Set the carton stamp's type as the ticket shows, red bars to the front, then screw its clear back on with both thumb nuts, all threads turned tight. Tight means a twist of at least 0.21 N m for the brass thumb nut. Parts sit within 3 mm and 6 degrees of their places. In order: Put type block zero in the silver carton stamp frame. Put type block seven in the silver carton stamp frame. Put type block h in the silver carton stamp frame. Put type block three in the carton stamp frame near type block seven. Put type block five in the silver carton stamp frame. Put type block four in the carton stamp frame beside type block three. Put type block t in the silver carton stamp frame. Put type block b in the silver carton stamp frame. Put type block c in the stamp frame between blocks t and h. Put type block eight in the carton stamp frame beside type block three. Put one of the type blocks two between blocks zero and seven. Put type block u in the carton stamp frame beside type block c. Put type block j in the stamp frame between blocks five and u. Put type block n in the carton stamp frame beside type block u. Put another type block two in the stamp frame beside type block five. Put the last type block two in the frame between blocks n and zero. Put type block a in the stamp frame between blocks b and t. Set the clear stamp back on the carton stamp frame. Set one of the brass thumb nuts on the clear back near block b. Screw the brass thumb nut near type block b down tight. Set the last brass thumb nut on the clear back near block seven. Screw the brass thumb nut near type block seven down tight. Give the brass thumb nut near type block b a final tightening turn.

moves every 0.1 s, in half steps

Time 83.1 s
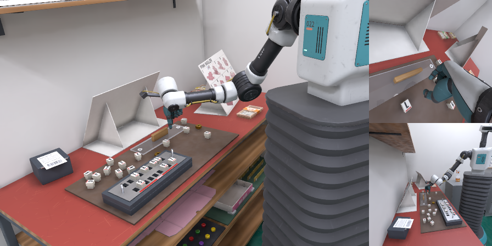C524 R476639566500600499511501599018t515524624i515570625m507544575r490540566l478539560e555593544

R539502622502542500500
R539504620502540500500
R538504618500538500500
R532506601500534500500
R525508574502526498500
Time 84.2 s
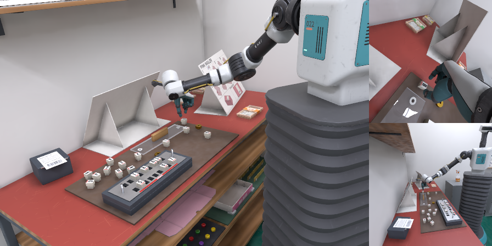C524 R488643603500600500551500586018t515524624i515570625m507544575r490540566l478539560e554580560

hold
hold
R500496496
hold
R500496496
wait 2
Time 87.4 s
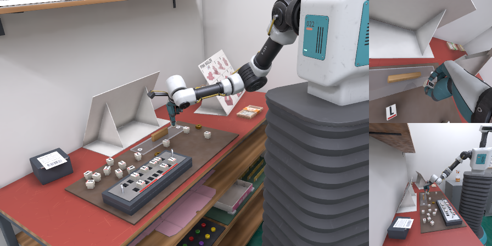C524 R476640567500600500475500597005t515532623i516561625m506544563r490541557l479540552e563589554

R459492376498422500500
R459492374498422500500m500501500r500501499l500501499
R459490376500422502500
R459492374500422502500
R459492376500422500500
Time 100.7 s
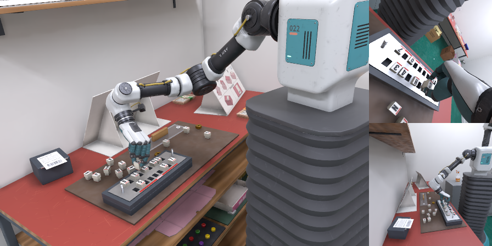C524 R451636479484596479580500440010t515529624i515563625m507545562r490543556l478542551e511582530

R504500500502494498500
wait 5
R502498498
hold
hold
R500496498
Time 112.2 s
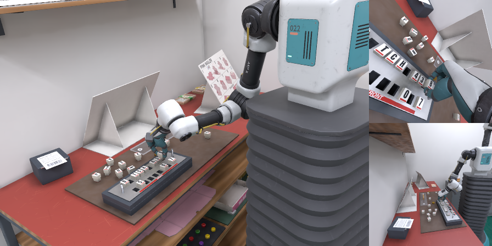C524 R467642503517597520420502560010t515529624i515564625m506545563r490542556l478542551e549603518

R500506496
R500506498
R500508498
R502508498
R500506498t500509498i501491498r500501500
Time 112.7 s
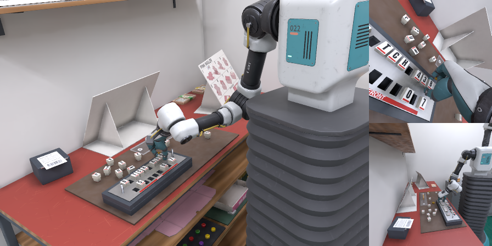C524 R467645503517597520420502560010t515529624i515563625m506545563r490542556l478542551e549604517

R500502498t500502500i500498500r500501500
R500498498t500499500i500502500r500499500
Rt500497500i500504500r500499500
Rt500496500i500505500
hold
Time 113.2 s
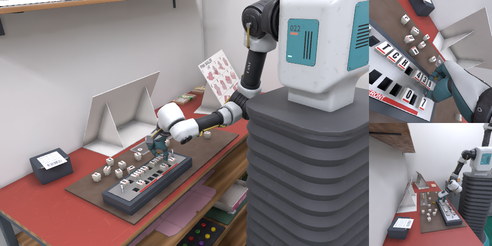C524 R467645503517597520420502560016t515525625i515566625m506545563r490542556l478542551e549604517

Ri500504500
Ri500504500
hold
hold
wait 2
R500478498m500499502r500500502l500499501
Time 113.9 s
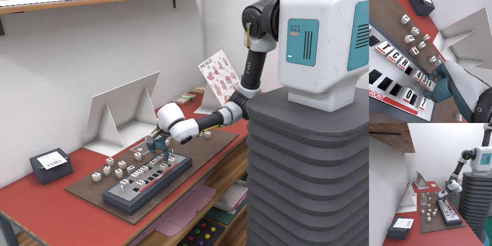C524 R467645503517597520420502560019t515523625i515571625m506545563r490542556l478542551e549604517

R496460500t500497500i500502500m500499506l500498504
R472464500496502503500m500498507r500499506l501497504
R443482501491506507500m500499507r500499504l501499505
R411496505487510510500m500500506
R386500508484512516500m500501504r500500502l500500503
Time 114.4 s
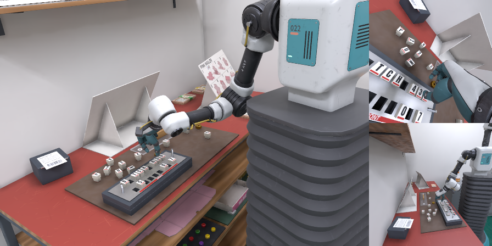C524 R457640503513598513422502563022t515521625i515573625m506542572r490540562l478540556e539601521

R380504507484512518500r500500502
R386506506484512518500r500500502l500500502
R415508503488510513500r500500502
R441508503493506511500r500500502l501500501
R472506500r500500502
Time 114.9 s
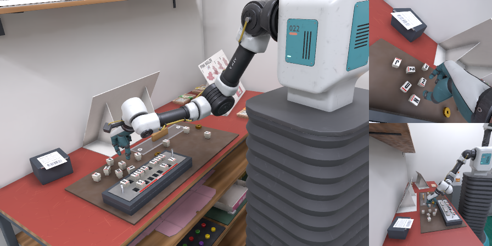C524 R431642505502600501428501570022t515521625i515573625m506543574r490540565l478540559e524597517

R490502499498502504500
hold
hold
hold
hold
R500512502
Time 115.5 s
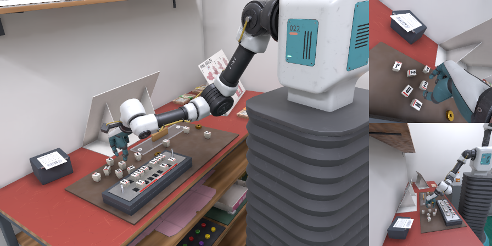C524 R429643505501600500429500570022t515521625i515573625m506543574r490540566l479539559e523597516

R497528506500498500500
R500536504
R500534500502498502500t501506500i500495500
R500524498t500506500i500490500
R502514498
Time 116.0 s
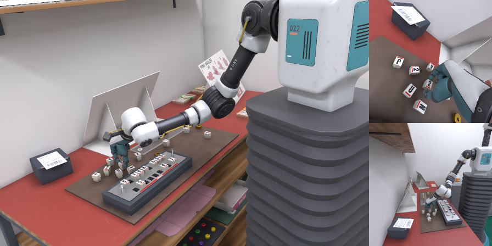C524 R429651506500600500428500569016t515525625i515569625m506543574r490540566l479539559e524599513

R502504500500500500500t500505500i500495500
R502500500t500505500i500498500
Rt501505499i501495499
Rt501509497i502489497m500500497r500500497l500500498
Rt501513496i502485495
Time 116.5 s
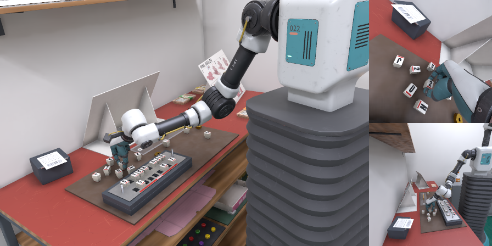C524 R429652506500600500428500569010t515528624i516564625m506543573r490540565l479539559e524599513

Rm500500497r500500497l501500497
Rt501514496i502486496m500500497r500500497
Rm500500497l501501498
Rm500500497r500500497l500500498
Rm500500497r500500497l500500498
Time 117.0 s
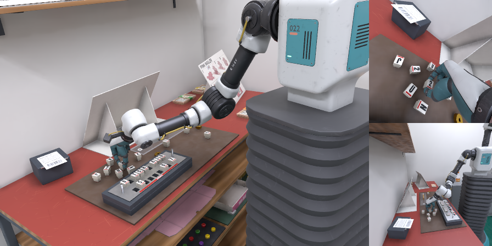C524 R429652506500600500428500569010t515529624i516563625m506544568r490540561l479540555e524599513

R502494498
R502480498m500500497r500501497l500501498
R506462499
R527448491500498500500
R553442482500496500500m500501498r500501499l500501498
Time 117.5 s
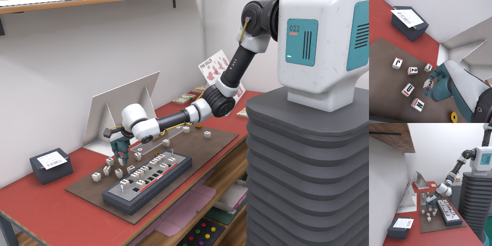C524 R431646505500600500428500569010t515529624i516563625m506544565r490541557l478541553e526598516

R584444472500492500500
R605452465500490500500
R618462460500490498500r499501499
R618470460500490498500
R612478462500490498500
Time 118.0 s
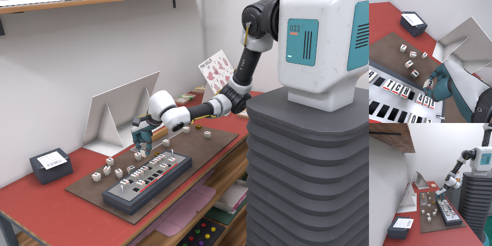C524 R456635497499600501422499563010t515529624i516563625m506545563r490542556l478542551e543600524

R605488465500492498500
R582506472500494498500
R557522479500494498500
R528532487
R511534493
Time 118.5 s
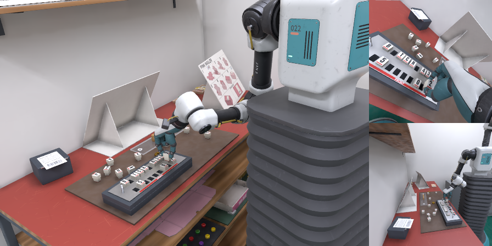C524 R475637491500600501419500558010t515529624i516563625m506545563r490542556l478542551e563604516

R500522496
R498510498
hold
hold
hold
R500500498500502500500
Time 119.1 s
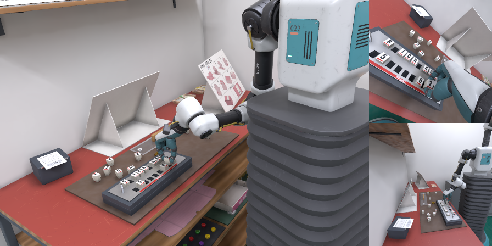C524 R475641491500600501419500558010t515529624i516563625m506545563r490542556l478542551e564605516

R499504496500508502500
R497506496502508502500
R499508496
R500508498
R500510498
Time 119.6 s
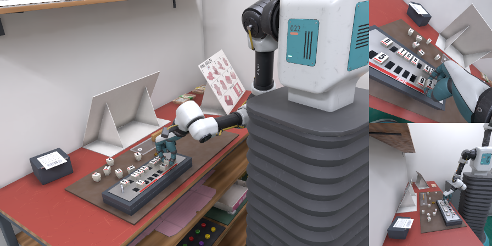C524 R474643491500600501421499562010t515529624i516563625m506545563r490542556l478542551e564605513

R500508498
R500508498
R500506498t501507499i500492498
Rt500501500i500499500
R500500498t500498500i500502500
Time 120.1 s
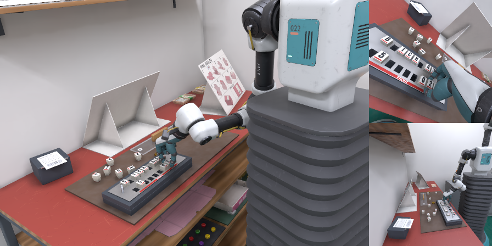C524 R474645491499600501421499562011t515528624i515564626m506545563r490542556l478542551e565605513

Rt500496500i501504500
Rt500495500i500504500
Rt500496500i500504500
Rt500496500
Ri500503500
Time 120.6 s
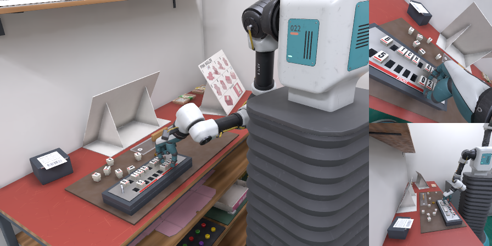C524 R474645491499600501421499562018t515523624i516568625m506545563r490542556l478542551e565605513

Rt500497500
Rt500501500
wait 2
R500480498
R496462498500502500500t500498500i500506500m500499503r500499502l500499501
R474460499496506501500i500504500m500500506r501497503l501497503
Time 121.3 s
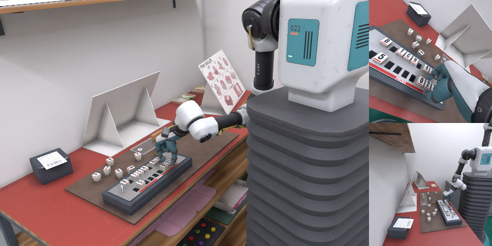C524 R474642491499600501422499562019t515523624i516571625m506544563r490542556l478541551e564605514

R450470498493510505500t500497500i499502500m500500506r500499506l501498505
R421482500489514509500m500500506r500499504
R401492502487518510500m500499505r500500503
R391498502486520512500m500499504r500500502l500501503
R391502500486520512500m500500503r500500502
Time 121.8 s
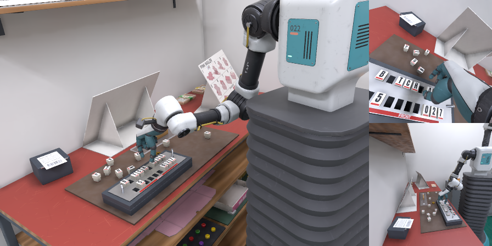C524 R453638492492599492430500572022t515521624i515573625m506543573r490540562l479539556e545604517

R397506499488520515500r500500502l500500502
R405508500490518515500r500500502l500500501
R430516499493514511500r500500502
R452518500495510507500r500500502l501500501
R476514499497506506500
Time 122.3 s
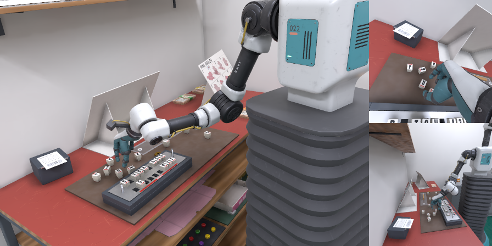C524 R431642492481597486441500581023t515521624i515573625m507544574r490540565l478540559e530602510

R490504499
R500500498l500499501
hold
hold
hold
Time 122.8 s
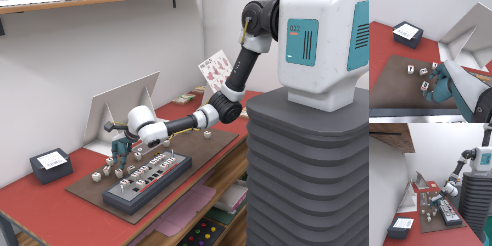C524 R430643492479597485442500582023t515521624i515573625m507544574r490540566l479539560e530602509

R496512500
R492528499498498500500
R494536499
R498532498t500505500i500494500
R500524498t500501500i500498500
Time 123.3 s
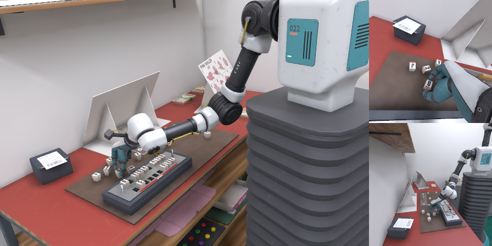C524 R429651492480597484441501581019t515523624i515571625m507544574r490540566l479539560e530603507

R500512498t501506499i501494499m500500499r500500499l500501499
R502504500t500503500i500495500m499500500r500501500
Rr500501500
Rt499502501m500500501r500500501
Rt500503501i500496500l500499501
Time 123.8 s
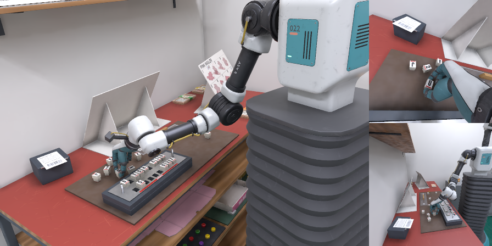C524 R429652492479597484441501581013t515527624i515566626m506543574r490540566l478540559e530603507

Rt500504500i500497500
Rt500502499i500497499
Rt501507498i501492498m500500498r500500498l501500498
Rt501512497i502487496m500500497r500500497
Rt501514496i502486495m500500497l501501497
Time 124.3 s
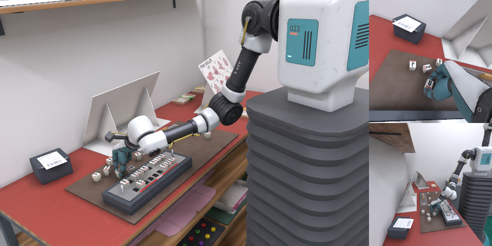C524 R429652492479597484441501581010t515528624i516563625m506544572r490540564l479539558e530603507

R500488498t501515496i502486496m500500497r500500497l501500497
R500470498m500500497r500500497l501500497
R513446490502496500500m500500497r500500497l500500498
R537426476502490500500m500500497r500500497l500500498
R566422460500482500500
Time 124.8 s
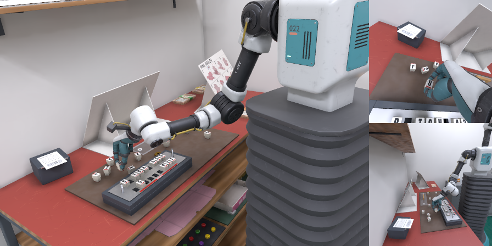C524 R433640489480597484438500578010t515528624i515563625m507544568r490540560l479539554e532603509

R592438445498474500500m500500497r500501497l500501498
R607460435498470500500
R605482435500472498500m500500497r500501498l500501498
R588506445500476498500
R564536458500482498500m500501498r499501498l500501499
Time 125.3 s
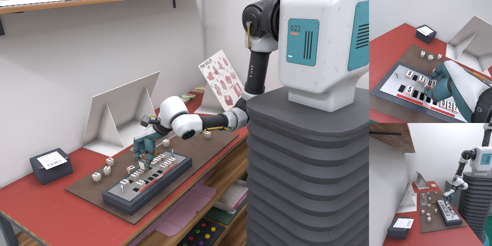C524 R457635474484597480422500562010t515528624i515563625m507544564r491541557l479540552e552608505

R539544475500488500500
R520530486
R507510495m500501499r500502499l500501499
R500502498498498500500
hold
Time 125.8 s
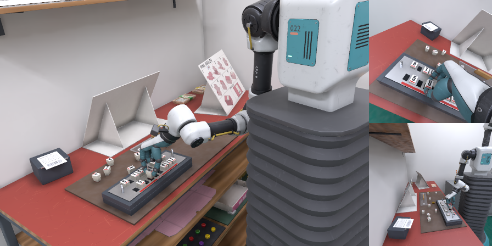C524 R461641472485596478419501559011t515528624i515563625m507546563r490543556l478542551e559608503

hold
R502496496
hold
hold
hold
R498502500500502498500
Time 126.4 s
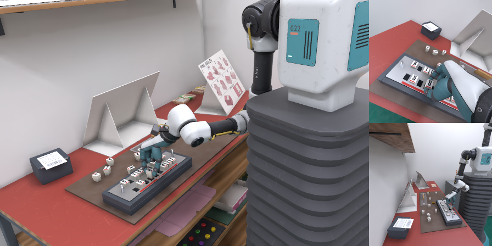C524 R461641472485596478419501559011t515528624i515563625m507546563r490543556l478542550e560608503

R498506500499504496500
R498508498
R500508496
R500508496
R500508498
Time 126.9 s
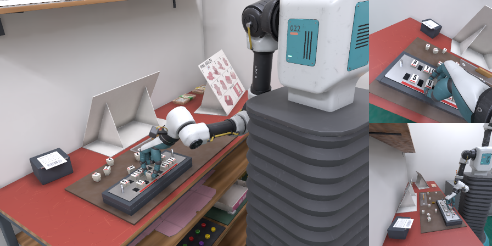C524 R460643472486597478420503560011t515529624i515563625m507546563r490543556l478542550e559608502

R502510498
R502510498t501510498i501489497
Rt500503499i500496499
R500498498t500499500i500501500
Rt500497500i500504500
